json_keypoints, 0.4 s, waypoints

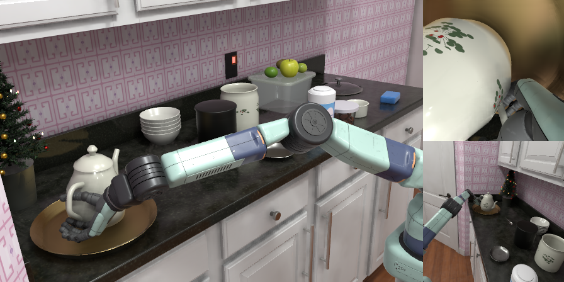R 737 -544 86, 56 -83 4, 0 -5 -100, 48, tips 15 16 124, 21 78 125, 4 80 125, -13 80 121, -28 82 109. Camera 1059 313 583, -62 -69 -38, -73 68 -5
{"arm": {"points": [670.1, -445.1, 81.4, 737.6, -542.7, 119.9, 737.4, -545.9, 51.8], "thumb": [15.3, 15.8, 124.1], "index": [21.1, 78.3, 125.0], "middle": [4.2, 79.7, 125.5], "ring": [-12.9, 79.9, 121.4], "little": [-27.6, 82.1, 109.0]}}

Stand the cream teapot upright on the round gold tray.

{"arm": {"points": [670.5, -443.0, 72.9, 737.9, -542.3, 110.4, 737.6, -542.4, 35.2], "thumb": [13.4, 10.2, 124.0], "index": [21.6, 79.0, 125.6], "middle": [4.1, 79.8, 125.5], "little": [-27.2, 81.4, 109.2]}}
